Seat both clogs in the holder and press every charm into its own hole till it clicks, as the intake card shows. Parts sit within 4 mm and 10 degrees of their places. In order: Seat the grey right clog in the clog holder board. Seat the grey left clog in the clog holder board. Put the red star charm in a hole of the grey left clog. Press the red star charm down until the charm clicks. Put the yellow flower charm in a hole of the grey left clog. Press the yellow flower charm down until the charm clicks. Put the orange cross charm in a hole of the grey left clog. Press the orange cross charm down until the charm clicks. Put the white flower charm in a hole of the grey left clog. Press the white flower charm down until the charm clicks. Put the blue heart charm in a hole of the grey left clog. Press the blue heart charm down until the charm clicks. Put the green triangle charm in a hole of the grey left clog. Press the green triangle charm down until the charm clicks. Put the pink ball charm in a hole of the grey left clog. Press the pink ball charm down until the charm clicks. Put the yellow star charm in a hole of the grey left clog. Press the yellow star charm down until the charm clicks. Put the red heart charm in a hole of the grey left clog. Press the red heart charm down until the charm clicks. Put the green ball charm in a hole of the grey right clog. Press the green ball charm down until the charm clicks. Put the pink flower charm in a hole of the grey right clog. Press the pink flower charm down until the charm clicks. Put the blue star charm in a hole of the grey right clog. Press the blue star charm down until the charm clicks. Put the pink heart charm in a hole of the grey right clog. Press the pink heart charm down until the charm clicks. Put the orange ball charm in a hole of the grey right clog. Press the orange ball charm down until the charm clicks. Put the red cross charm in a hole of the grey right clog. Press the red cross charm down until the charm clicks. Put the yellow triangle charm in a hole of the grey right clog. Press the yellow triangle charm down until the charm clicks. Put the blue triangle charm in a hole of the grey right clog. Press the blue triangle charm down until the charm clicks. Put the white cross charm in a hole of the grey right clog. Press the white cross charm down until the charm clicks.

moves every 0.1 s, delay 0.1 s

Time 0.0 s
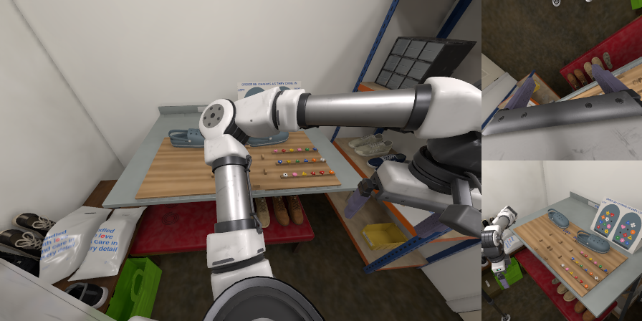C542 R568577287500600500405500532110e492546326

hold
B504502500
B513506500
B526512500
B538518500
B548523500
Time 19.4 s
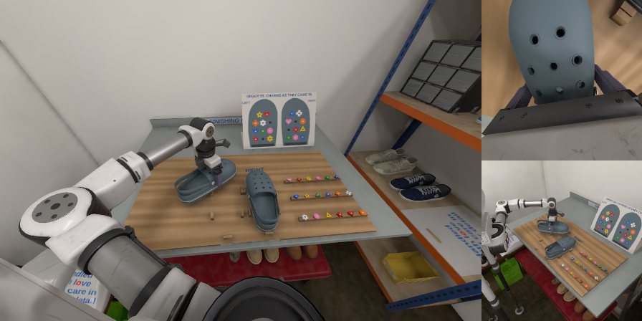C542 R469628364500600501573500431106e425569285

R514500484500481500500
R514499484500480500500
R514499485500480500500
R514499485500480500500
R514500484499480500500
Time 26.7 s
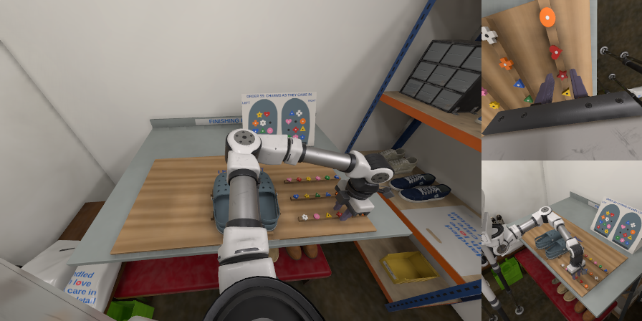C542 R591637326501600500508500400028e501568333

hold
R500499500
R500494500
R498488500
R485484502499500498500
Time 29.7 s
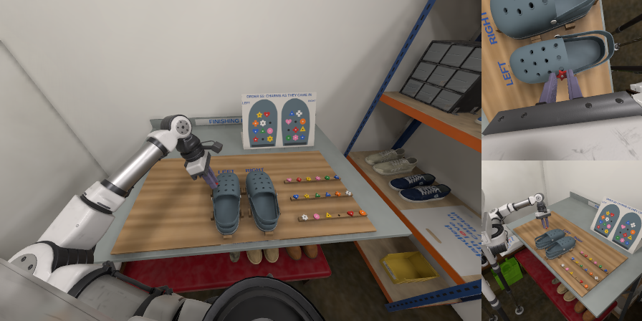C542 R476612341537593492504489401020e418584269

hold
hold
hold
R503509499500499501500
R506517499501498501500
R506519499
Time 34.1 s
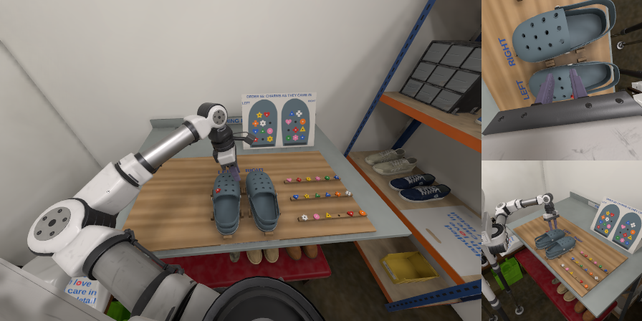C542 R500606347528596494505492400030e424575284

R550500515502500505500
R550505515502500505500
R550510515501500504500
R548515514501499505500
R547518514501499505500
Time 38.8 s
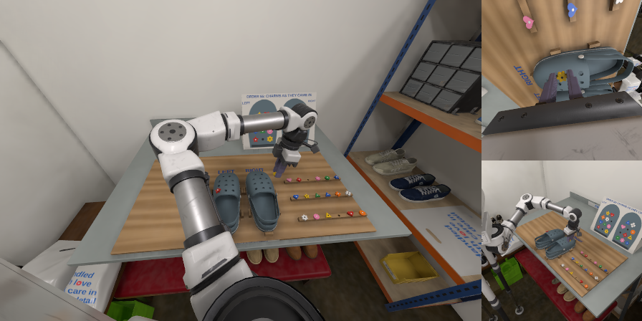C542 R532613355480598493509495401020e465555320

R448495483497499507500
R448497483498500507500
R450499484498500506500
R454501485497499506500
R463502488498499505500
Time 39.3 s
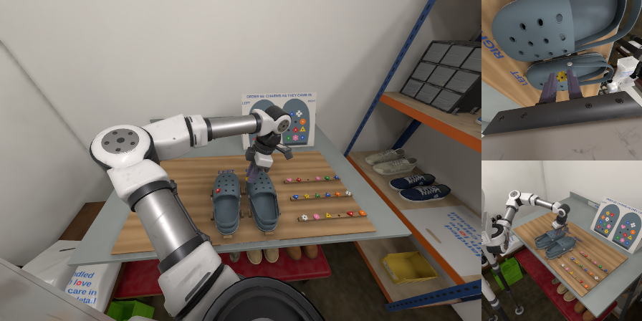C542 R505612346470595489511492401020e448551307

R474503491499500503500
R485502495499500502500
R494501498
hold
hold
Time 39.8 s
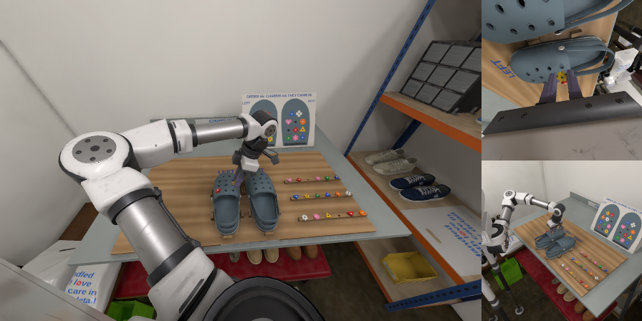C542 R496613343466593487512491401020e442550300

hold
hold
R499510499
R497519498500499499500
R496520498
R496514498
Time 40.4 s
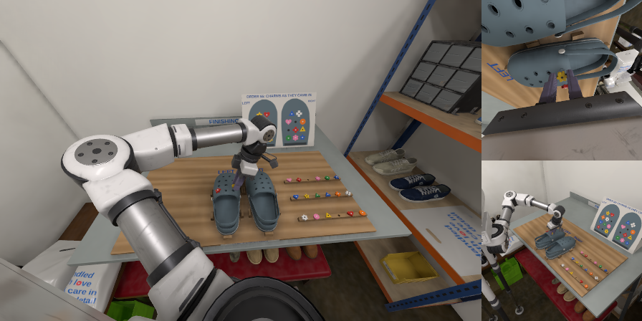C542 R495617342466593487513491401020e441552300

R497508499
R499505500500500500510
R500502500500500500507
hold
hold
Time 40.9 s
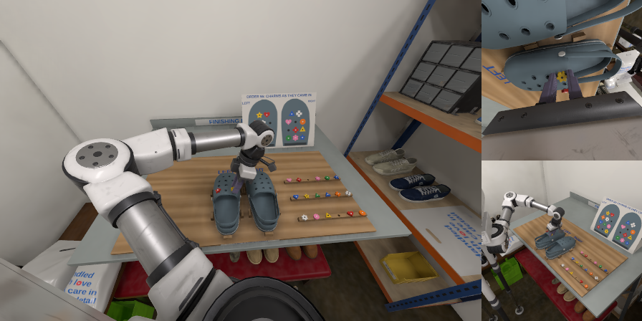C542 R494620342466593487513491401020e440553300

hold
hold
R501499500
R502495501
R503492502
R502494501
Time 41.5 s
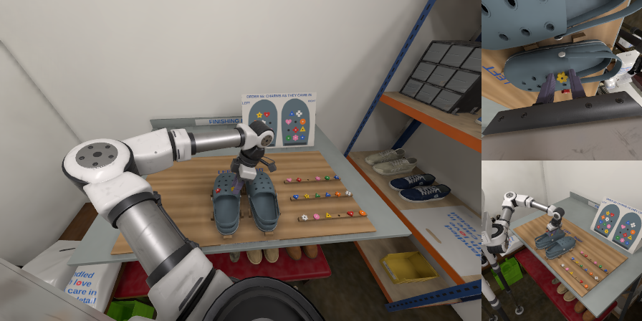C542 R494620342466593487513491401027e440553300

hold
hold
R500500500500500500473
hold
hold
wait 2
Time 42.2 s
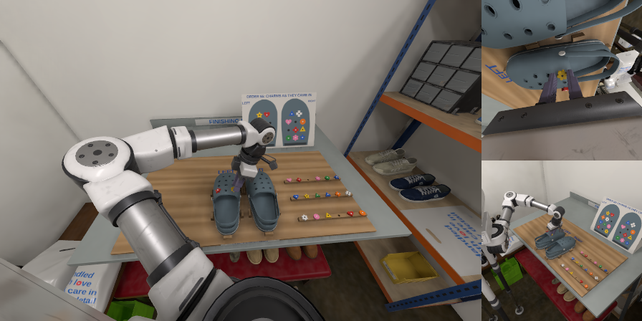C542 R495618342466593487513491401013e441553300

hold
hold
R497503499500501500500
R495507498500501501500
R494510498500501501500
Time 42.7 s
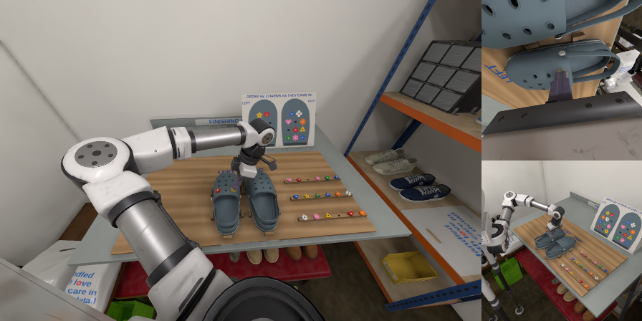C542 R494619342466593487512491401000e440553300

R494513498
R495513498
R495513498
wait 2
R499502500
R505493501499500499510
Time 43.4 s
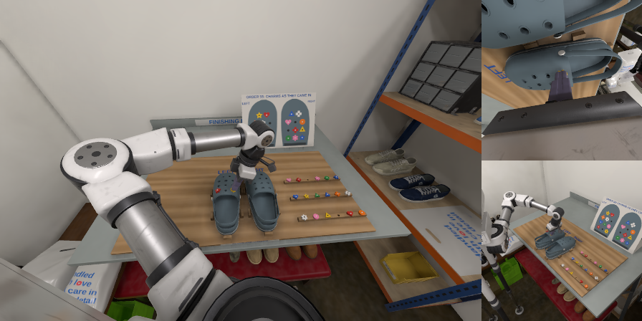C542 R494620342465593488511492401000e440553300

R521487503500500498509
R538485502501500497518
R550488503502500496500
R555491504502500495522
R557493504502500494500
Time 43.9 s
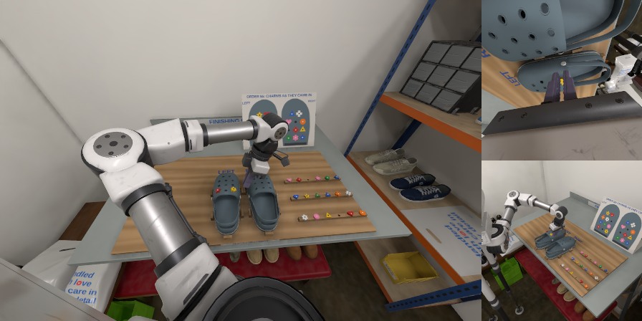C542 R507614343469594489511492401012e447551306

R558495504502501494505
R559499504502501494500
R558502504502500494500
R558506504502500494500
R557508504503500494500
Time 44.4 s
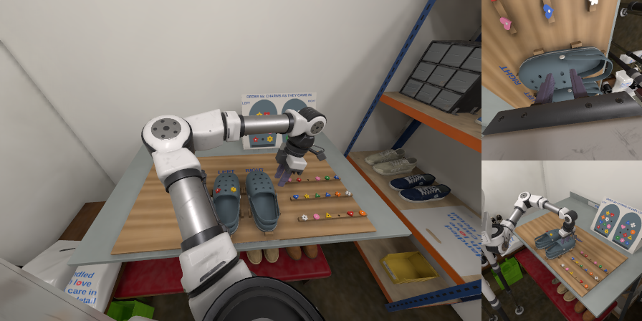C542 R537612345479597492509494401031e465552319

R557511503503501494500
R556514504503501494500
R556516504502500494500
R555518504502500494500
R554519504502500494500
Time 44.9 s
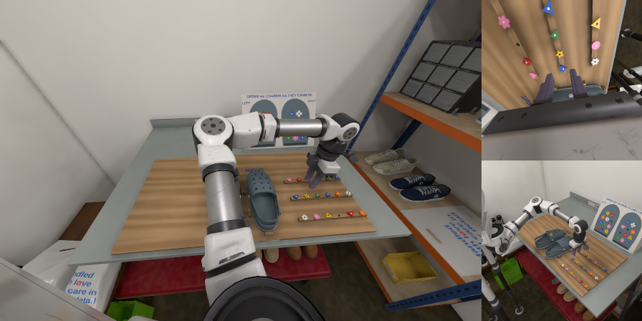C542 R567618347488599496509497400031e486557329

R554519504503501494500
R552518504503501494500
R547516503503500495500
R535512503502500496500
R522508502
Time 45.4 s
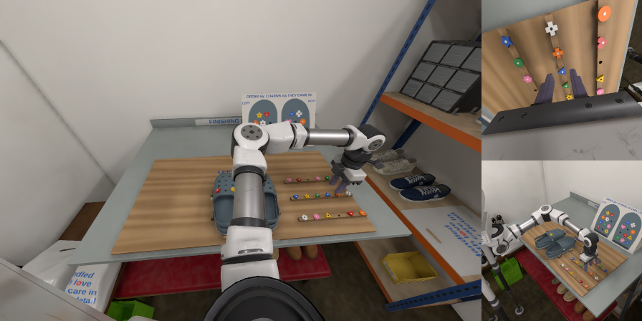C542 R594628348498600499508500400031e507564333

R510503502
hold
R500500501
hold
hold
R499511500500500499500
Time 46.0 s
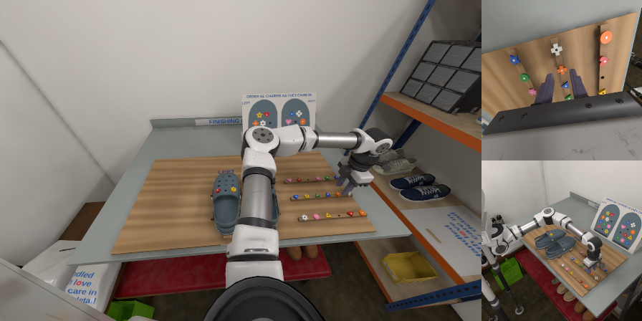C542 R600630349500600500508500400031e512566333

R499521501
R499520501
R500512500
hold
R500502500
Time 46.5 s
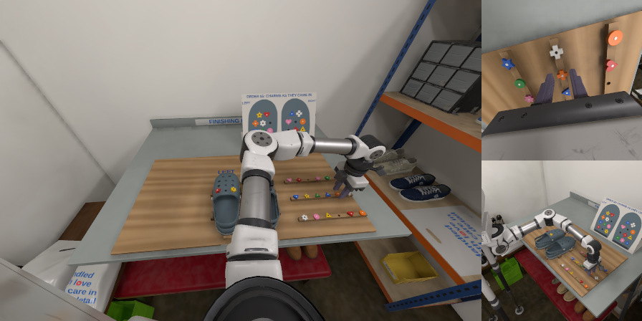C542 R600636349501600500508500400031e512569333

hold
R500500500500500500469
R500500500
hold
hold
hold
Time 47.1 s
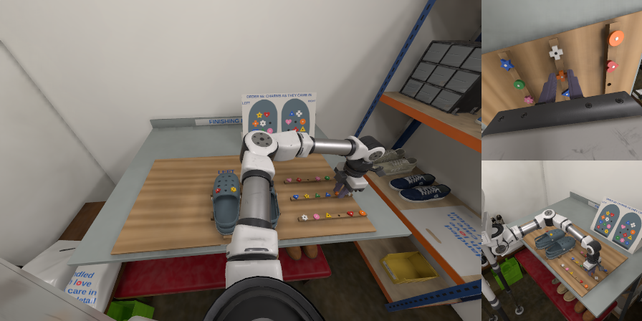C542 R600637349501600500508500400020e512570334

hold
R500497500
R500491500
R491486500499500499500
R476482501498500498500
R461480503498500497500
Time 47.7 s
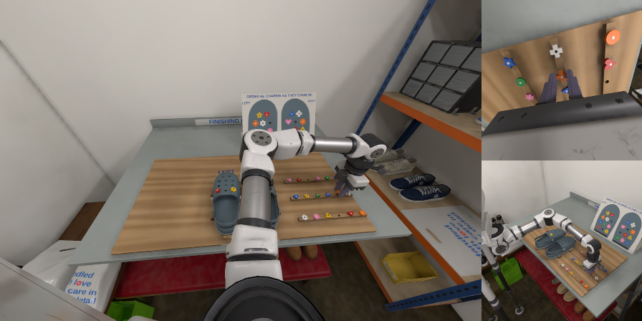C542 R599634349501600500508500400020e510568333

R453479503497500497500
R450480503497500497500
R449481503497500497500
R447482503497501497500e448499486
R447483503497501497500e450503484
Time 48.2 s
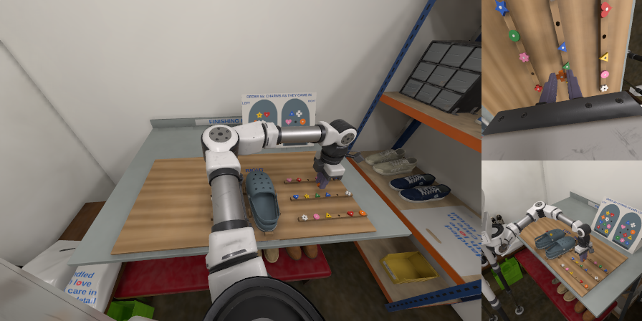C542 R576623351507600496507496400020e484564330

R447485503497501497500e451503481
R447487503497500497500
R446489503497500497500
R445490503497500498500
R445492503497501498500
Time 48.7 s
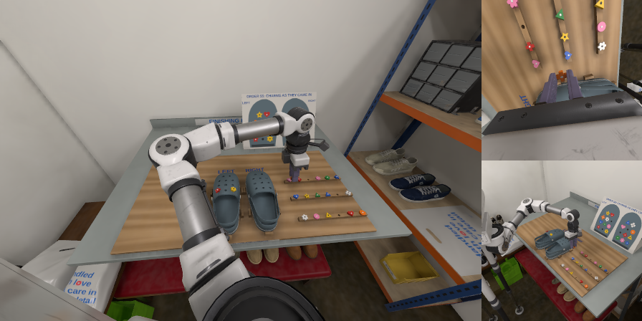C542 R548615353513599492506491401020e459565320

R445494504497501497500
R445495504497500497500
R445496503497500497500
R445498503497500497500
R445500504497500497500
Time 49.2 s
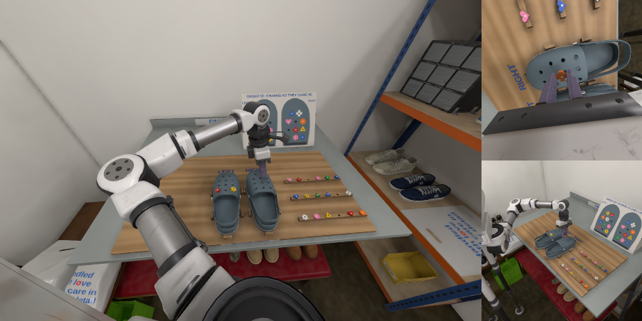C542 R519612354518597487504486401020e440568305

R445502504497501497500
R445504503497501497500
R447505503498500498500
R450506503498500498500
R458505502498501498500e492494485
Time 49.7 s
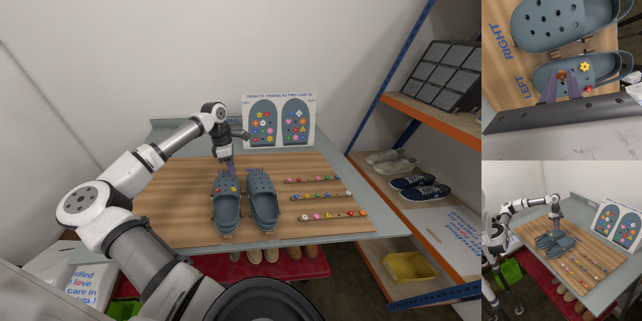C542 R490613356524595482503481402020e429574292

R470504502e495489489
R483501501499500500500e498493495
Re499499498
R499501500
hold
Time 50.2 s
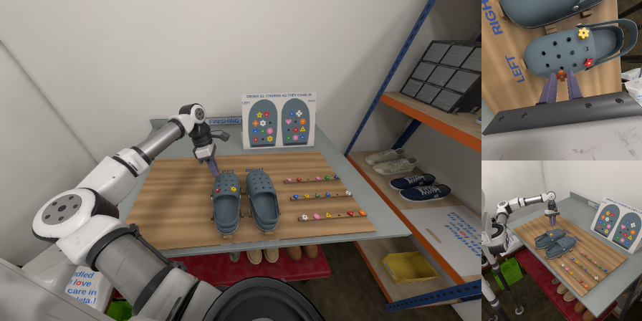C542 R476615357526594480502478402020e426572287

hold
hold
R503508498
R505517497501500499500
R505518496
R503514497
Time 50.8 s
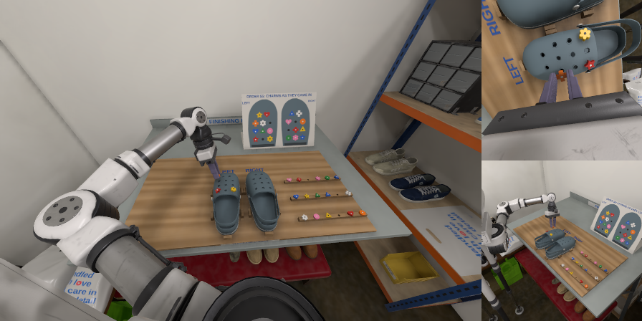C542 R478618356526594480502479402020e426574287

R502508498
R500504500500500500510
R499502500499500500506
hold
R500502500
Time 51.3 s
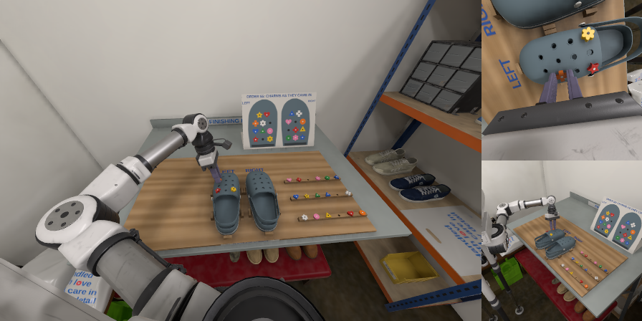C542 R478622356527594480502479402020e425576286

R500500501
R499495501
R498492502
R498494501
hold
